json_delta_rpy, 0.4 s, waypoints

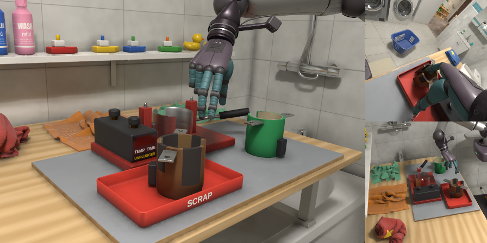R 405 327 171, 4 -1 -100, -55 84 -2, 96, tips 15 -12 123, 24 106 124, 6 107 125, -10 40 66, -21 39 60. Camera -112 792 324, 78 -57 -26, -59 -81 4

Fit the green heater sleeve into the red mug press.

{"arm": {"position": {"x": 36.9, "y": -163.5, "z": -0.4}, "rotation": {"roll": 0.1, "pitch": 1.9, "yaw": 25.6}, "thumb": {"thumb_x": -0.1, "thumb_y": -0.4, "thumb_z": 0.4}, "index": {"index_x": -0.1, "index_y": 0.6, "index_z": 0.1}, "middle": {"middle_x": 0.0, "middle_y": 0.2, "middle_z": 0.0}, "ring": {"ring_x": 0.0, "ring_y": 0.1, "ring_z": 0.0}, "little": {"little_x": 0.2, "little_y": -0.1, "little_z": 0.0}}}
